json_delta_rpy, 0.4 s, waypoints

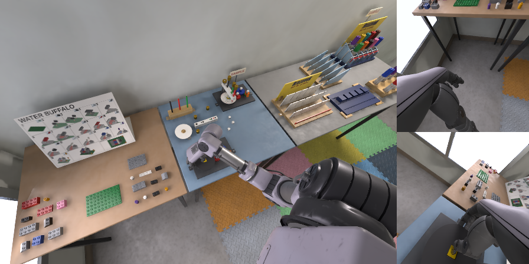R 372 -279 50, -12 -11 -99, 51 85 -16, 29, tips 14 25 124, 22 69 125, 5 69 124, -12 43 55, -28 40 51. L 77 288 52, -41 -34 -84, -86 -17 49, 96, tips 15 12 123, 26 -105 124, 5 -106 125, -16 -106 122, -40 -102 103. Base. Head -53 60. Camera 200 -53 856, 30 -40 -87, -80 -60 0

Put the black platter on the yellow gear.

{"right": {"position": {"x": 0.1, "y": -0.1, "z": 0.5}, "rotation": {"roll": -0.1, "pitch": 0.0, "yaw": 0.0}, "grip": 0.33, "thumb": {"thumb_x": 0.0, "thumb_y": -1.1, "thumb_z": 0.0}, "index": {"index_x": 0.0, "index_y": 1.1, "index_z": 0.0}, "middle": {"middle_x": 0.0, "middle_y": 1.2, "middle_z": 0.2}, "ring": {"ring_x": 0.3, "ring_y": -1.6, "ring_z": 1.6}, "little": {"little_x": 0.2, "little_y": 0.1, "little_z": -0.1}}, "base": {"forward": 0.1, "left": 0.2, "turn_left": 0.0}}
